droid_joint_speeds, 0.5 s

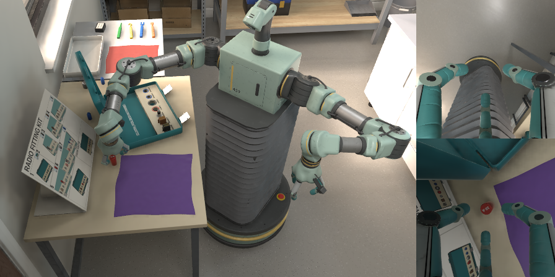R joints 95 30 -103 65 -137 127 93, 576 -318 84, -18 -33 -93, 21 91 -37, 59, tips 0 -37 146, 32 19 146, -32 19 146. L joints 111 77 -95 124 -121 124 -2, 354 387 173, 0 0 -100, 100 -10 0, 64, tips 0 40 147, 34 -20 147, -34 -20 147. Torso joints 295. Base. Camera 1180 569 1259, -56 -39 -73, -59 81 2

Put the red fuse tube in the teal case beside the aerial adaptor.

[-0.09, 0.04, 0.04, 0.03, -0.01, -0.08, 0.06, 0.64, 0.000, 0.007, 0.000, -0.008, -0.003, 0.000, 0.007, -0.003, 0.000, 0.00, 0.00, 0.00, 0.00, 0.00, 0.00, 0.00, 0.55, 0.000, 0.000, 0.000, 0.000, 0.000, 0.000, 0.000, 0.000, 0.000, 0.000, 0.000, 0.000, 0.000]
